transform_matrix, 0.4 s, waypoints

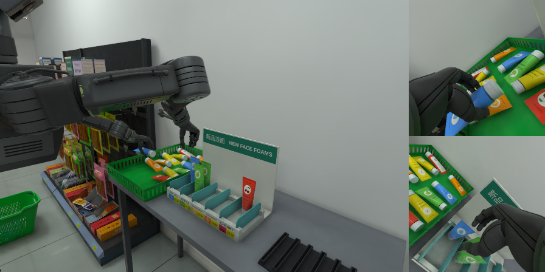R 574 -76 232, -9 -1 -100, 99 7 -9, 32, tips 13 17 104, 20 61 105, 5 62 105, -9 34 55, -18 33 49. L 569 229 123, 28 -4 -96, -96 -6 -28, 34, tips 12 -15 105, 20 -61 105, 5 -62 105, -8 -35 48, -18 -35 43. Base. Camera -7 -740 535, 69 67 -28, 70 -71 1
right matrix: -0.066 0.994 -0.086 0.574 0.998 0.065 -0.008 -0.076 -0.002 -0.086 -0.996 0.232; gripper: 0.032; thumb: 0.013 0.017 0.104; index: 0.020 0.061 0.105; middle: 0.005 0.062 0.105; ring: -0.009 0.034 0.055; little: -0.018 0.033 0.049
left matrix: 0.049 -0.959 0.278 0.569 -0.998 -0.061 -0.035 0.229 0.051 -0.275 -0.960 0.123; gripper: 0.034; thumb: 0.012 -0.015 0.105; index: 0.020 -0.061 0.105; middle: 0.005 -0.062 0.105; ring: -0.008 -0.035 0.048; little: -0.018 -0.035 0.043
base: 0.000 0.000 0.000

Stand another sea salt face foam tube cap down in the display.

right matrix: -0.067 0.968 -0.243 0.584 0.998 0.065 -0.016 0.008 0.001 -0.244 -0.970 0.267; index: 0.020 0.062 0.105; little: -0.018 0.033 0.050
left matrix: -0.159 -0.888 0.432 0.565 -0.975 0.210 0.073 0.192 -0.156 -0.409 -0.899 0.131; gripper: 0.019; thumb: 0.014 -0.037 0.099; index: 0.019 -0.050 0.103; middle: 0.005 -0.052 0.102; ring: -0.009 -0.035 0.047
